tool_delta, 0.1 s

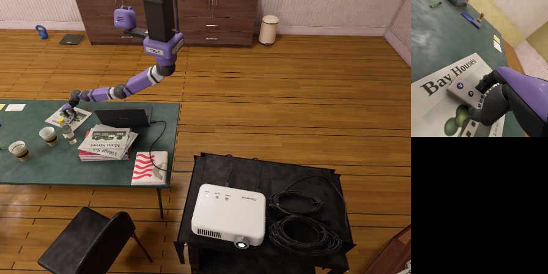R -975 1366 1433, 0 100 0, -98 0 21, 38, tips 14 18 122, 23 70 123, 6 70 123, -8 29 64, -17 31 56. Base. Camera 2128, 1 74 67, 100 -1 0

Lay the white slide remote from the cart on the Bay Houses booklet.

R500500500500500500506t500497500i500504500m500504500r499500500l501500501 B500500500
